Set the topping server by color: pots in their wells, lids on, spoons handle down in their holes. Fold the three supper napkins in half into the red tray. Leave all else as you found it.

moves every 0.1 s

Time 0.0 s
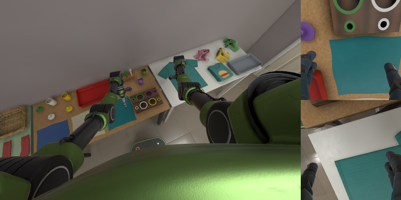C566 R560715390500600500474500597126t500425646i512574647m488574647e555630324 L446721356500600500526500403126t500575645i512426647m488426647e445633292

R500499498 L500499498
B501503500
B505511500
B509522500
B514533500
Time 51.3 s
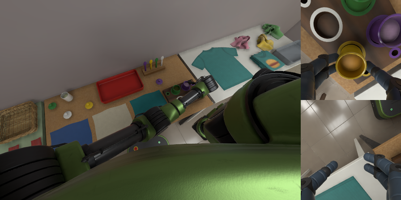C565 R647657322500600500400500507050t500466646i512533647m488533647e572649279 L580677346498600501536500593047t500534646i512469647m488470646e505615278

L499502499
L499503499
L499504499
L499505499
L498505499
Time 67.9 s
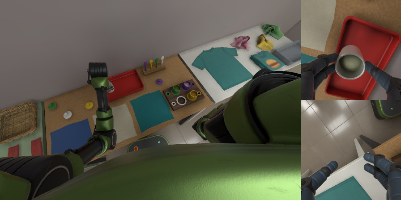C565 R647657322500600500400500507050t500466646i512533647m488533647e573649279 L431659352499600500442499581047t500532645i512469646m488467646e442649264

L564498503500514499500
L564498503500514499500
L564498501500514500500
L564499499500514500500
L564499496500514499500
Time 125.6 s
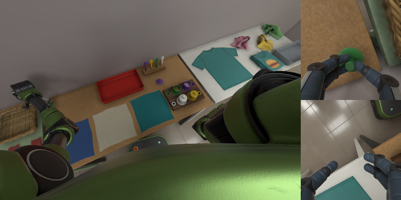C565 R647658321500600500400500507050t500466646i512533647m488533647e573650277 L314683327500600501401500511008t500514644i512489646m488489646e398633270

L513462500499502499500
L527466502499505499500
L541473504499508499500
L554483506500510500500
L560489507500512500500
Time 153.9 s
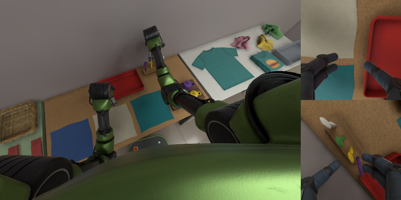C565 R503658412500600500489500401042t500470646i512529647m488529647e529631317 L440661325500600500466500594050t500534646i512467646m488467646e444654237

R494504504
hold
hold
hold
R501503499
R501509499t500501500i500499500m500499500
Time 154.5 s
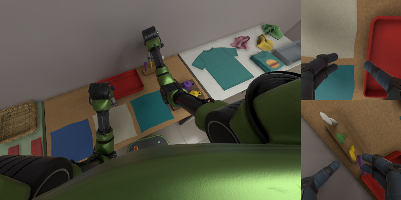C565 R501659413500600500489500401042t500470646i512529647m488529647e528630318 L440661325500600500466500594050t500534646i512467646m488467646e443654237

R501517499
R501523499t500502500
R500527499500500501500i500499500m500499500
R500528499
R500528499t500505499i500496499m500496499
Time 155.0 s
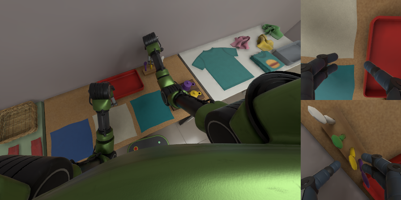C565 R502668413500600500489500401039t500472646i512528647m488528647e529632316 L440660325500600500466500594050t500534646i512467646m488467646e443654237

R501527499t500503500i500496500m500496500
R501523499t500504499i500497499m500497499
R500518498t500501500i500498500m500498500
R500510498
Rt500499500
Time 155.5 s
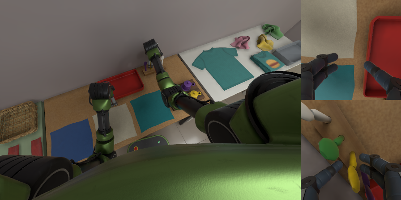C565 R502677413499600500489500401031t500476645i512524646m488524646e530633315 L440660325500600500466500594050t500534646i512467646m488467646e443654237

hold
Rt500504500i500496500m500496500
Rm500495500
Rt500505500i500495500
Rt500505500i500495500m500495500
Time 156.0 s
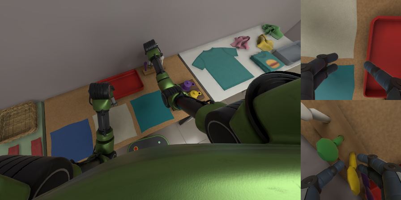C565 R502678413499600500489500401023t500480645i512520646m488519646e530633314 L440661325500600500466500594050t500534646i512467646m488467646e443654237

Rt500505500i500496500m500495500
Rt500505500i500495500
Rt500505500i500495500m500495500
Rt500505500m500495500
Rt500505500i500495500m500495500
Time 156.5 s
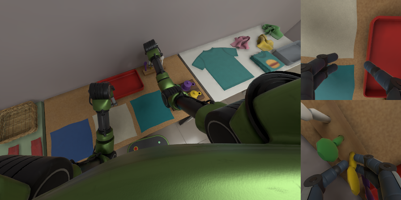C565 R502678413499600500489500401009t500487645i512513646m488513647e530633314 L440660325500600500466500594050t500534646i512467646m488467646e443654237

Rt500505500i500495500m500495500
Rt500505500i500495500m500495500
Rt500501499i500499499m500499499
Rt500505497i500497498m500497498
Rt500508496i500494497m500494497
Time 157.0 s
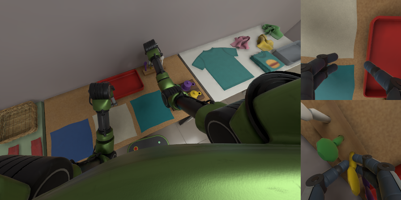C565 R502678413499600500489500401004t500489645i512511646m488510646e530633314 L440661325500600500466500594050t500534646i512467646m488467646e443654237

Rt500509496i500493497m500493497
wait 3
Ri500493497
hold
hold
R500497500
R500494500
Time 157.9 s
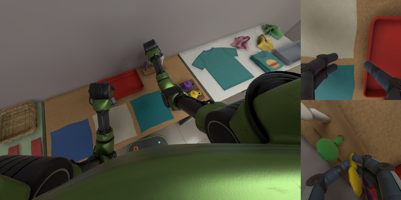C565 R502678413499600500489500401002t500491645i512511646m488509646e530633314 L440661325500600500466500594050t500534646i512467646m488467646e443654237

R500490499
R500487499
R500483499
R500478499
R500473499
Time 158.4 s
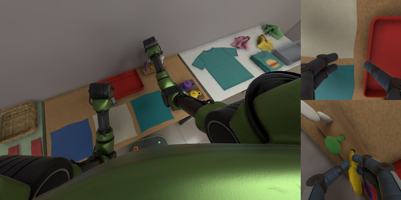C565 R501672413499600500489500401002t500491645i512511646m488509646e529633315 L440660325500600500466500594050t500534646i512467646m488467646e443654237

R501470498
R505468493
R511470486499502500500
R519478475499504499500
R526487467499505499500
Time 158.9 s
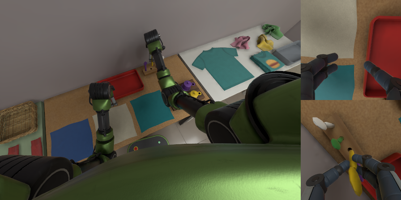C565 R504661410499600500488500401002t500491645i512511646m488509646e530633315 L440661325500600500466500594050t500534646i512467646m488467646e444654237

R533495464500507499500
R538498467500508500500
R544500475500510500500
R548501483499511500500
R550501490499513499500
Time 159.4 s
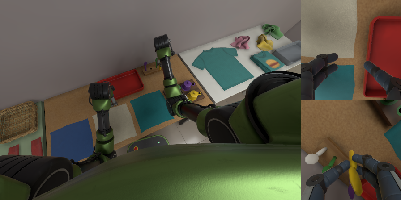C565 R519659398500600500477500403002t500491645i512511646m488509646e537641305 L440660325500600500466500594050t500534646i512467646m488467646e443654237

R551501493499513499500
R552500495500513499500
R552501495500513500500
R552501495500513500500
R552500495500513500500
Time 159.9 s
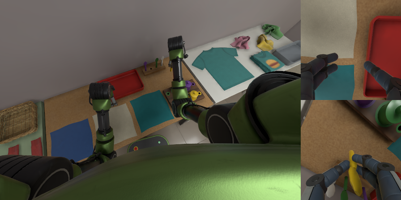C565 R543660395500600500457500410002t500491645i512511646m488509646e545643303 L440660325500600500466500594050t500534646i512467646m488467646e443654237

R552500495500513499500
R552500495500513499500
R552500495500513499500
R552500495500513499500
R551501492500513500500
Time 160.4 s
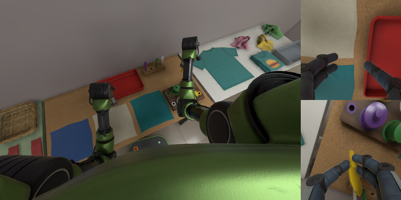C565 R563660393500600500442500419002t500491645i512511646m488509646e552644302 L440660325500600500466500594050t500534646i512467646m488467646e443654237

R549501488500513500500
R543501478500512500500
R535501467500510499500
R527501458500509499500
R522501453500508499500
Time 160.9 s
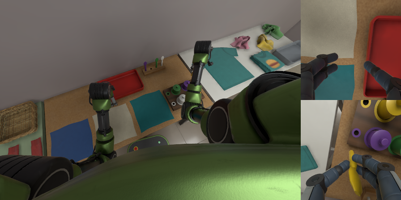C565 R583661385500600500428500431002t500491645i512511646m488509646e557646298 L441660326500600500466500594050t500534646i512467646m488467646e444654239

R520501451500508500500
R519501451500507500500
R518501454500507500500
R516501458499506500500
R514502462499506500500
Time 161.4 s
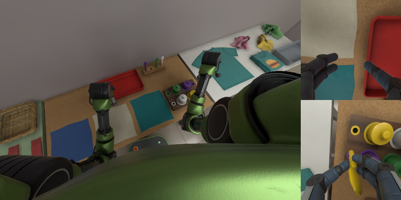C565 R591662364500600500421500439002t500491645i512511646m488509646e556651282 L440660325500600500466500594050t500534646i512467646m488467646e443654237

R513503466499505499500
R511505471500504499500
R508508477500503500500
R505510485500502500500
R502512492
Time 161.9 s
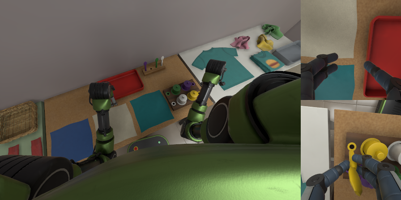C565 R595664353500600500417500443002t500491645i512511646m488509646e555653273 L440660325500600500466500594050t500534646i512467646m488467646e443654237

R501511497
R500508499
R500504499
hold
hold
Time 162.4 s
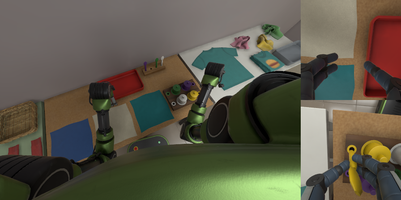C565 R595668352500600500417500444002t500491645i512511646m488509646e554653271 L440660325500600500466500594050t500534646i512467646m488467646e443654237

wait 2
R499500498
R499501498
R499502498
R499503498
R499505498
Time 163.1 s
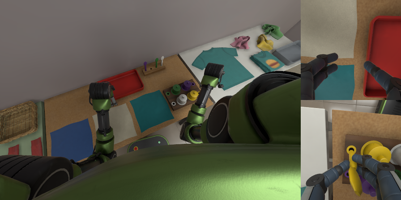C565 R595669352500600500417500444002t500491645i512511646m488509646e554653270 L440660325500600500466500594050t500534646i512467646m488467646e443654237

R499507499
R500508499
R500509499
R500509499
R500509499
